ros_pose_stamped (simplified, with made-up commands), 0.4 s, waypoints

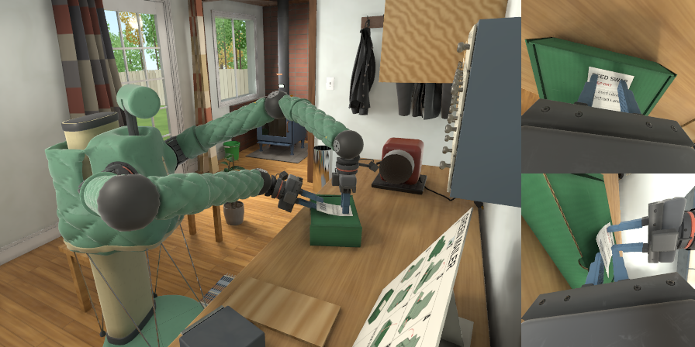R 770 -118 95, 93 11 -34, 34 4 94, 16. L 854 -106 83, 0 0 -100, 11 -99 0, 37. Base. Camera 853 -1141 570, -24 91 -34, 97 25 -4
right_pose: {position: {x: 0.7695, y: -0.1179, z: 0.0949}, orientation: {x: 0.545, y: 0.611, z: 0.428, w: 0.383}}
right_gripper: {position: 0.0161}
left_pose: {position: {x: 0.8540, y: -0.1058, z: 0.0825}, orientation: {x: 0.998, y: 0.055, z: -0.001, w: 0.000}}
left_gripper: {position: 0.0371}
base: {forward: 0.0000, left: 0.0000, turn_left: 0.000}

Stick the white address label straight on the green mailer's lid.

right_pose: {position: {x: 0.7316, y: -0.1306, z: 0.1104}, orientation: {x: 0.545, y: 0.611, z: 0.428, w: 0.382}}
left_pose: {position: {x: 0.8538, y: -0.1056, z: 0.0770}, orientation: {x: 0.999, y: 0.054, z: -0.004, w: 0.000}}
left_gripper: {position: 0.0373}
